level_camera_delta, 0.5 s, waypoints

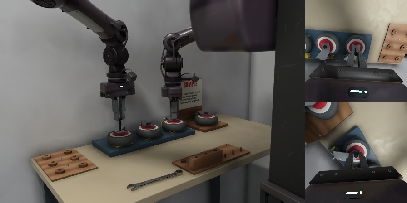R 75 282 1097, 0 100 0, 11 0 -99, 19. L -122 243 956, 0 100 0, -82 0 -57, 11. Base. Camera 1202, -1 20 98, 100 3 0

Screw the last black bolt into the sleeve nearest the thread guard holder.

R499500499500368501500 L500500500500500500489 B500500500
